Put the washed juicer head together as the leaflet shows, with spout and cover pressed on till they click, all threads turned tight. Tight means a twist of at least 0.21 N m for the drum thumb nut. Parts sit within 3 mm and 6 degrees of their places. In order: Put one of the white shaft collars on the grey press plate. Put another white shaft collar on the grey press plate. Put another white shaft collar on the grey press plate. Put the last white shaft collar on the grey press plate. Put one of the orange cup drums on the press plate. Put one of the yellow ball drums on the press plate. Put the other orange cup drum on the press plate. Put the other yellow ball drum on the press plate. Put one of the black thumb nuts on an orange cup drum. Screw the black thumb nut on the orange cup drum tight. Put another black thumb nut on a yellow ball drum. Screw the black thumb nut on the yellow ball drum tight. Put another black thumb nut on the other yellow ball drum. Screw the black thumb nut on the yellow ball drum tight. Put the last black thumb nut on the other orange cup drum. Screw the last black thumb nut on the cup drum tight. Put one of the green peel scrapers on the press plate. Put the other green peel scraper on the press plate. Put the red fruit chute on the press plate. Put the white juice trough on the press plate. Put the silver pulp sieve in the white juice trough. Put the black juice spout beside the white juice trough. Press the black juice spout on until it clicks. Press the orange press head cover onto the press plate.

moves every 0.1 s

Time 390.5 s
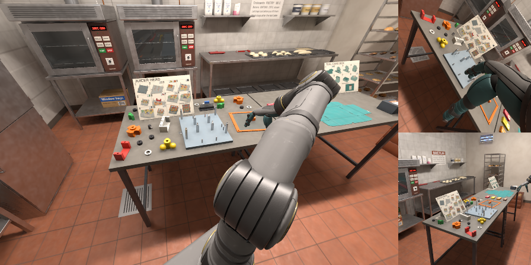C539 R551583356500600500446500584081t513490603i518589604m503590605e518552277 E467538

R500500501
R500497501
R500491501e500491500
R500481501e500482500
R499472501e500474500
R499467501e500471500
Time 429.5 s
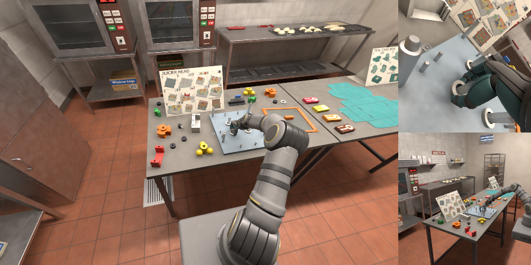C547 R552672409499600500480500598030t514517604i518560605m504560605e559582318 E488547

R500500500
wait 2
R500499500t500505499i500496499m500498499
R500498500t501500500i500499500m500499500
Rt500499500i500501500m500501500
R500496500t500499500i500502500m500502500
R500488500t500498500i500503500m500503500
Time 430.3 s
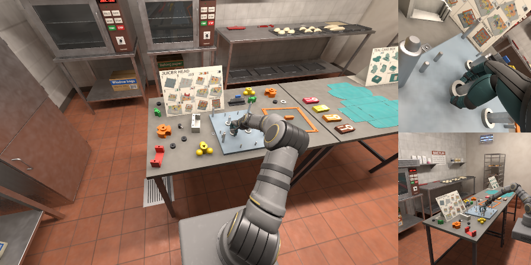C547 R552671409499600500480500598034t514515604i518562605m503561605e559582318 E488547

R498477500t500501500i499500500m500501500
R488464498t500495500i500505500m500506500
R476454496t499492500i500509500m500509500
R462452494
R452453493
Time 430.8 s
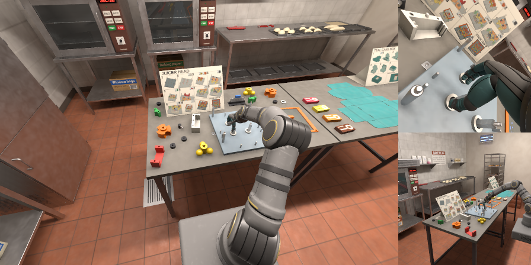C547 R545656408499600501480499598050t513508604i518571605m503570605e554574314 E488547

R446456492
R443458492
R442460491
R442461491
R442461491
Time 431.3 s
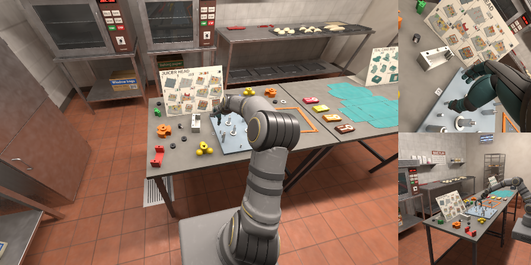C547 R522640405499600500480499598052t513507604i518572605m503571605e540563308 E488547

R443463492
R451468493
R462475494
R477484496
R488491498
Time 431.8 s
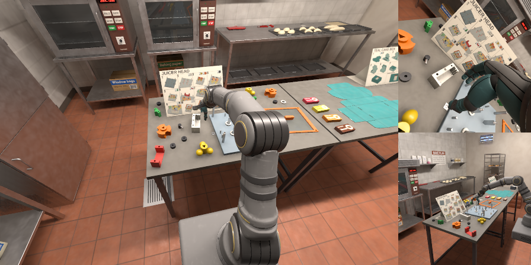C547 R506630402499600500480500598052t513507604i518572605m503571605e532560304 E488547

hold
hold
hold
hold
B500502499
R500500501500500499500 B500505496
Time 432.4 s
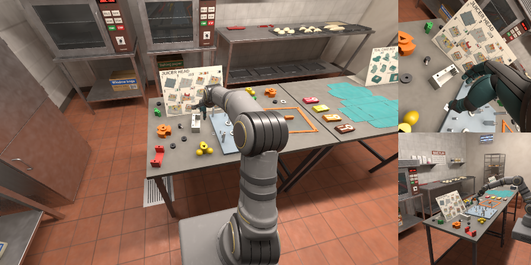C547 R505629402499600500480500598052t513507604i518572605m503571605e531560304 E488547

B501509494
B501512491
R500500500 B501516488
B501520486
B502523483
